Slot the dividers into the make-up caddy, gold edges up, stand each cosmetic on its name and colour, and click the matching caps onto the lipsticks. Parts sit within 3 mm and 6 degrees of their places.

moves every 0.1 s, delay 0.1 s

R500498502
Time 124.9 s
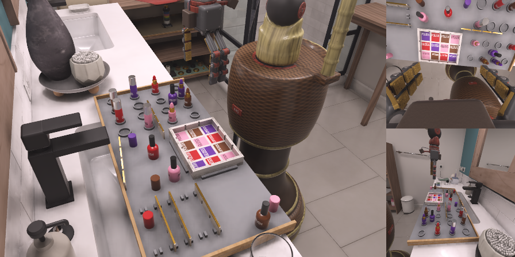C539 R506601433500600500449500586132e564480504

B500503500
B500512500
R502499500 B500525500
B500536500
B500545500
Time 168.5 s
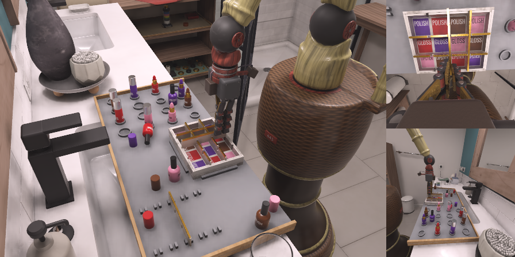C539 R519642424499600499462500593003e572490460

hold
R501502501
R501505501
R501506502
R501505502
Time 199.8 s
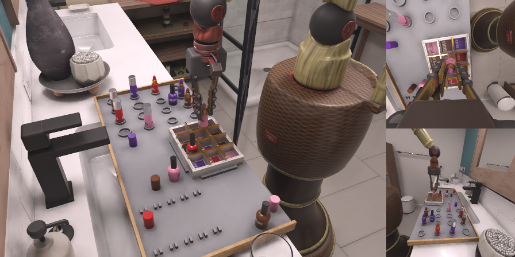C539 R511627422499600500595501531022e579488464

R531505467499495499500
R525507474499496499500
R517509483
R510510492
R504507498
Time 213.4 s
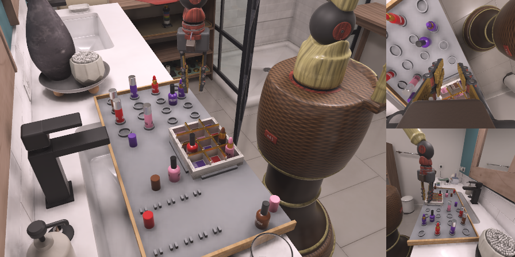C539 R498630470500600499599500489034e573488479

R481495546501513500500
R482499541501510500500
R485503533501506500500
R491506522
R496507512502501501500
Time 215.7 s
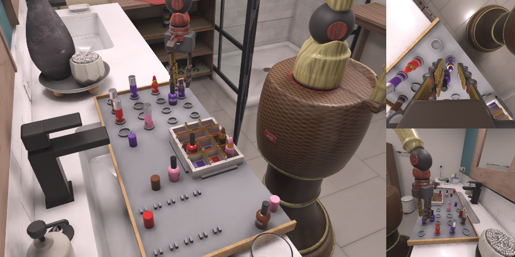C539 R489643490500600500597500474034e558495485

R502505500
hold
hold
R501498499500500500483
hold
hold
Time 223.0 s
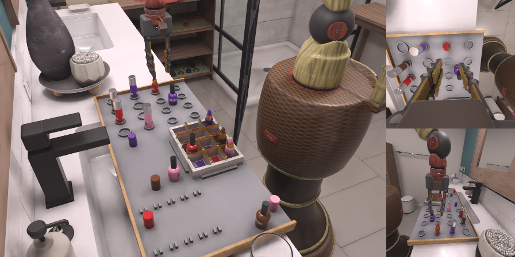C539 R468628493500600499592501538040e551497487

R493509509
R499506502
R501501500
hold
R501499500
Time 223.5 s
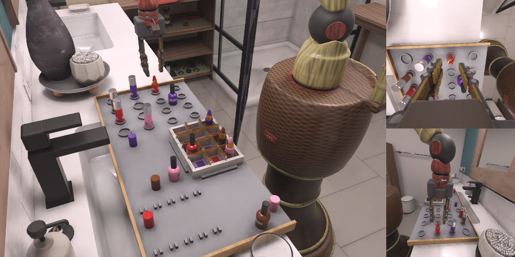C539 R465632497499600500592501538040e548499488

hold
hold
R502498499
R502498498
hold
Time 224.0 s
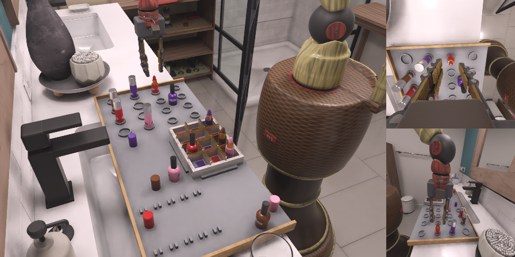C539 R465632497499600500592501538040e548499488

hold
hold
R501508501
R501518501
R502525501
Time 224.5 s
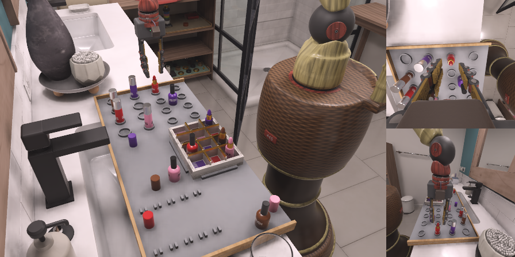C539 R465636497500600500592501538040e546501489

R501522500
R502517500
R502511499
R502505500
hold
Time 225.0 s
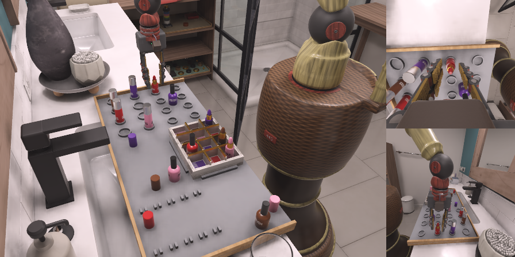C539 R465645497500600500592501538040e542504489

hold
R501498499500500500477
hold
hold
hold
R502498500
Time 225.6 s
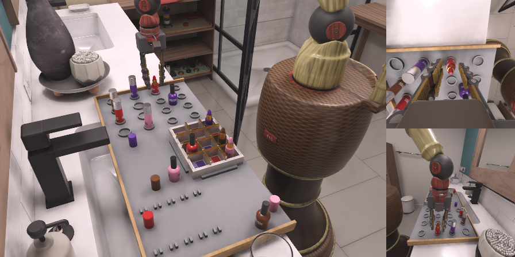C539 R464645497500600500592500538034e541504489

hold
hold
hold
hold
hold
R501486500
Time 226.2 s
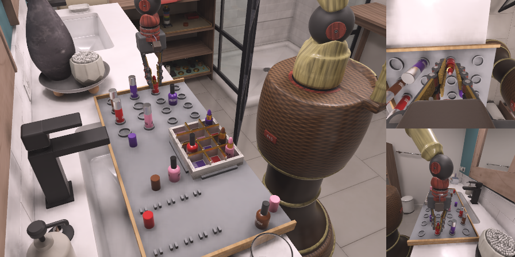C539 R465645497500600500592500538022e541504489

R502473499
R504458496
R509453490
R515455480
R523466470
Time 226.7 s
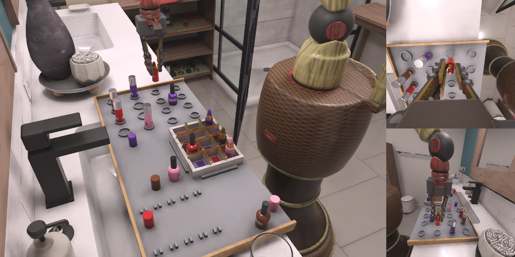C539 R468626493499600500592501538022e553495486

R528478463
R531486459
R533491458
R533492458
R533492457
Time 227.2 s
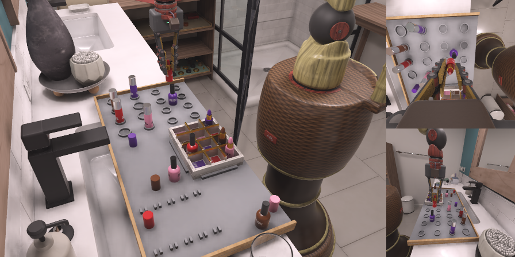C539 R483619472499600500592501538022e569488479

R533492457
R533492457
R533492458
R533492458
R533492458
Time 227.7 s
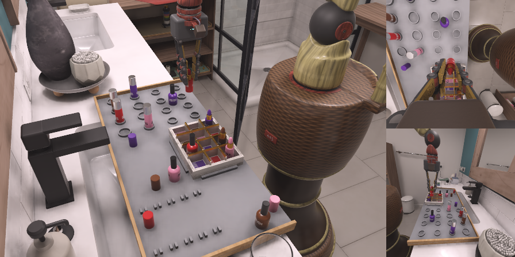C539 R500615450499600500592501538022e582485475

R533494458
R531498459
R527514466
R521529474
R513537485
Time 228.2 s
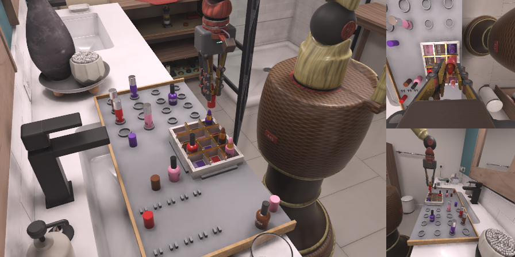C539 R515620431499600501592500538022e586485471

R506534493
R502526498
R502517501
R501507501
hold
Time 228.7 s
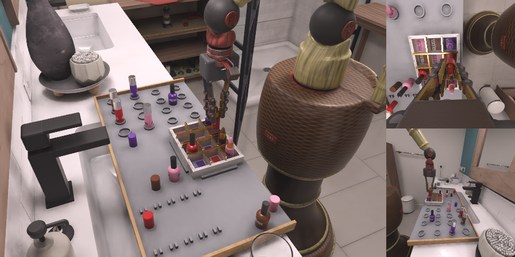C539 R516632428500600500592500538022e579488466

hold
hold
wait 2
R500499503
hold
hold
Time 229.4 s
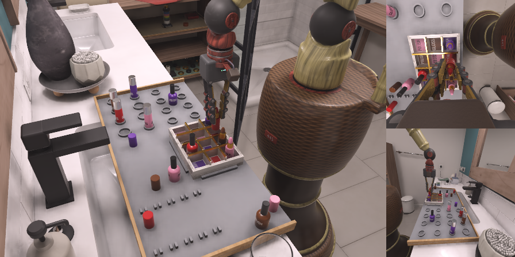C539 R516632428500600500592500538022e579488466

hold
R501507502500500501500
R501515502499500502500e490504493
R502519502e487506491
R501516501e488506492
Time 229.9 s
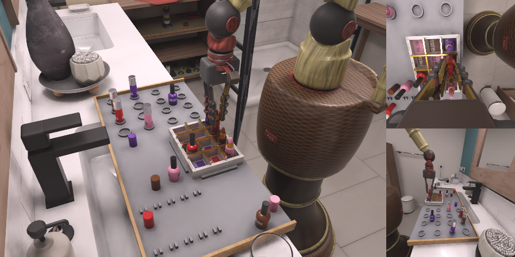C539 R516637429498600499592502538022e576489465

R501514502e490507493
R501509501e492505495
R501503502e495503496
Re497501497
hold
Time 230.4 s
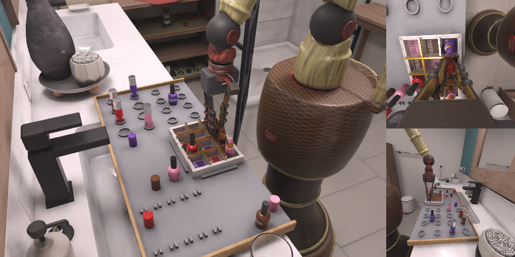C539 R516642429498600499592502538022e574491463

R500499501
R500499501500500500512
hold
hold
hold
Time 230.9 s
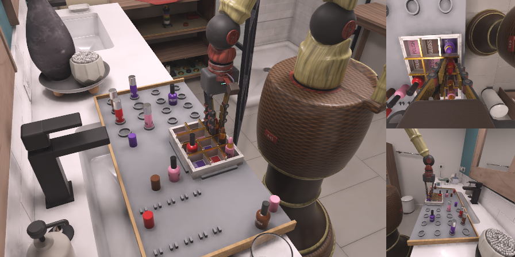C539 R516642429498600499592502538022e573491463

hold
hold
hold
hold
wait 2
R500486500
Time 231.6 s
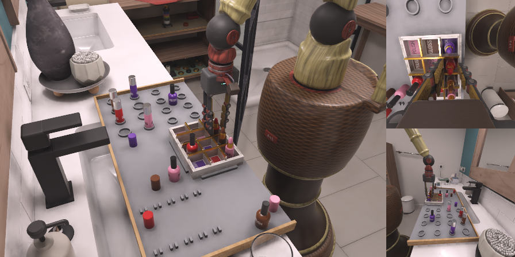C539 R516642429498600499592502538034e573491463

R499472499
R495458494
R490455488500500500497
R479466475
R471482465
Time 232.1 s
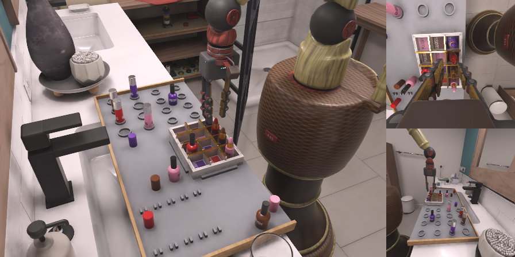C539 R514626425497600499592503538034e580486466

R466497458
R466504457500500499500
R467506458
R469506460
R473507466499500500500
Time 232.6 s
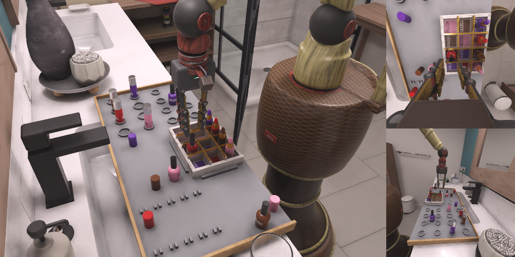C539 R496626402499600500593501538031e563495451

R478508472
R485509482
R491508490
R496504497
R499500500
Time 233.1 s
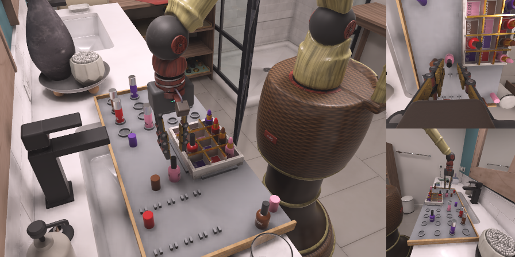C539 R487631391500600500593500538031e556501444

hold
R501499501
hold
hold
R501510501
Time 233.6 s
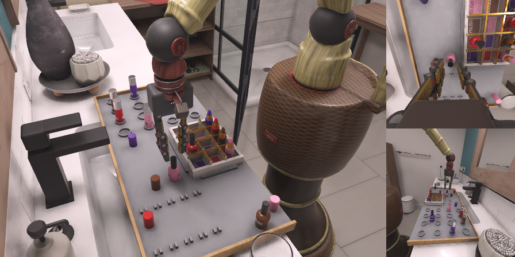C539 R487631391499600499593501538031e556501444

R501520501
R501522501
R500515501
R500507502
R501501502
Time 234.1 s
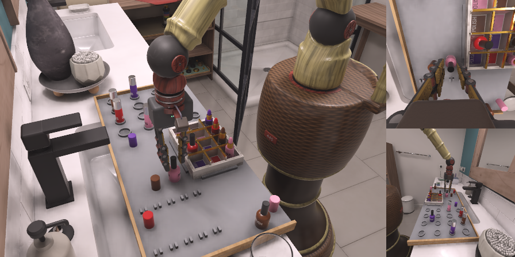C539 R487640390500600499593501538031e552505441

hold
R501498501500500500477
hold
hold
hold
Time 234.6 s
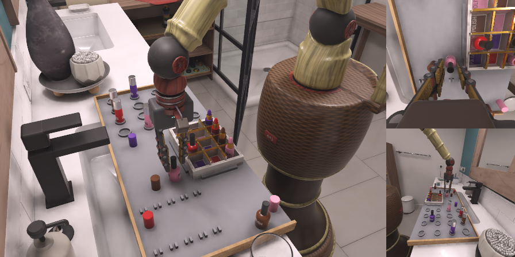C539 R487640390499600499593501538031e552505441

hold
hold
hold
hold
hold
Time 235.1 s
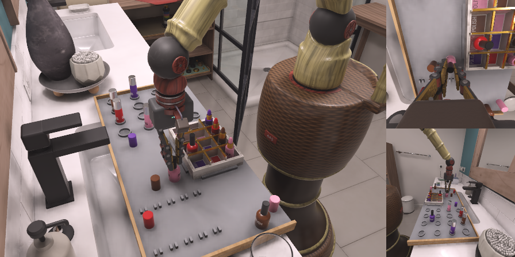C539 R487640390499600499593501538014e552505441

hold
R500498502500500500504
hold
hold
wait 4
R501486503
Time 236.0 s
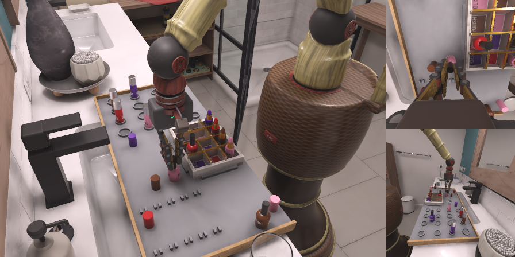C539 R487640390500600500593501538014e552505441

R501472506
R501461517
R503460530
R504469543
R505480551
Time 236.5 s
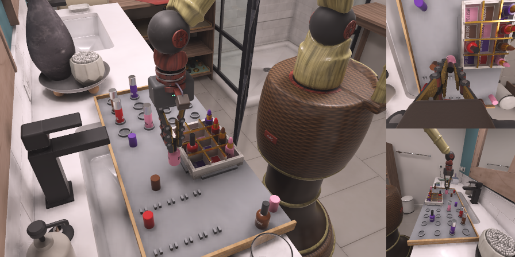C539 R488625399499600499592501538014e561495452

R505492555
R504499554
R504505548
R503507540
R503509527
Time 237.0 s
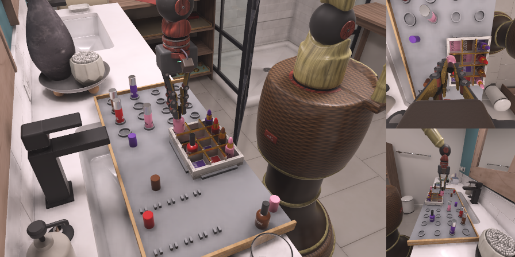C539 R490623425499600499593501538014e566491463

R502510514
R501506505
R501502502
hold
hold
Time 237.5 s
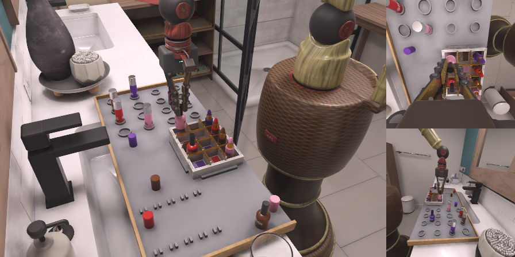C539 R490627431500600500592501538014e565491464

hold
hold
R501507500
R501515501
R501519501
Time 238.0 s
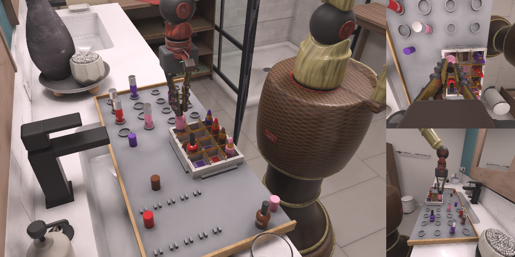C539 R491629431500600500593501538014e563493463

R501517501
R501512501
R501508501
R501503501
hold
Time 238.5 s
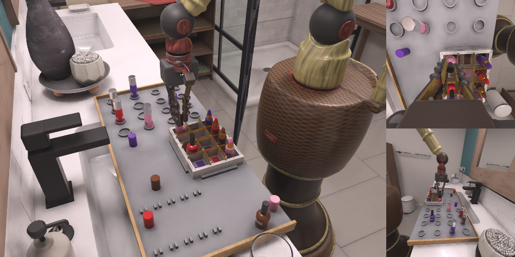C539 R490637431499600500593501538014e560495462

hold
hold
hold
R501499501
hold
hold
R501500501500500500511
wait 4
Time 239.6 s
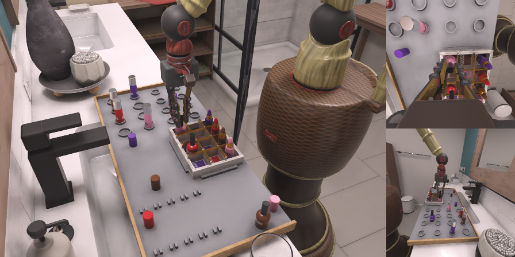C539 R491637431499600500593501538023e560495462

hold
hold
R501498501
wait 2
R501487501
R500475502
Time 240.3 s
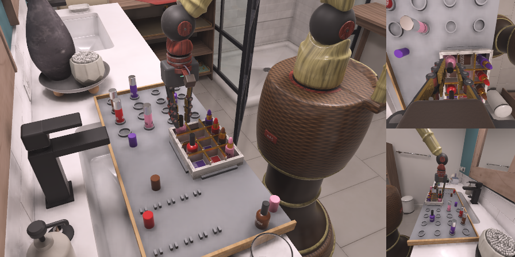C539 R491636431500600500593501538025e561495462

R499461505500498500500
R499457511500495500504
R497469524500491500500
R494487538500487500506
R492501548500485499500
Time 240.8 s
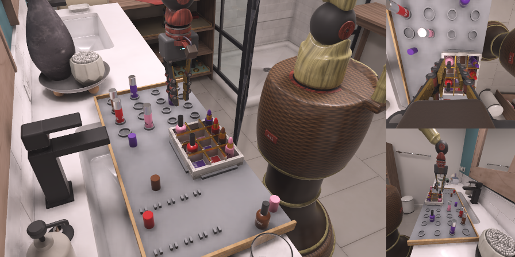C539 R489621440499600499587501549026e569489469

R491506550500485499500
R492509550501485500500
R492509550501484501500
R493508549501484501500
R493507547501486500500
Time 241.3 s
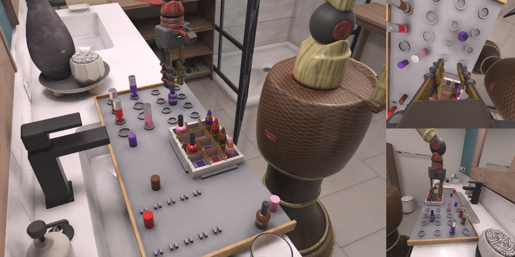C539 R485625465499600499570502571031e565490477

R494508540501489500500
R495509532501492500500
R498510520
R499509510
R501505503
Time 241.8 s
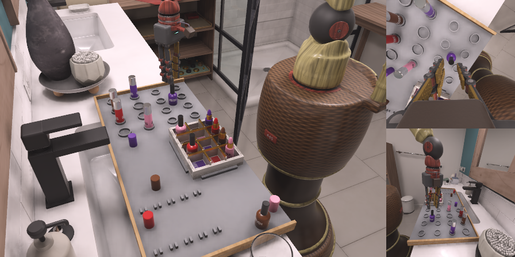C539 R482631480500600499561501579031e561492482

hold
hold
R501498500
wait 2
R501498499
hold
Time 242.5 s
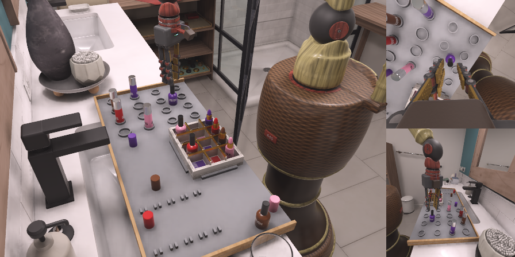C539 R482631480500600500561501579031e560492482

hold
hold
R501509500
R500520500
R500522500
R500516500
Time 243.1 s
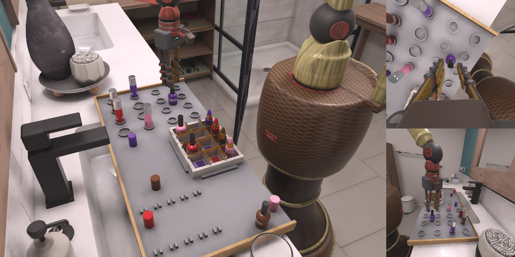C539 R482637480500600500561500579031e556495481

R502507500
R503501500
hold
R502498500500499501477
hold
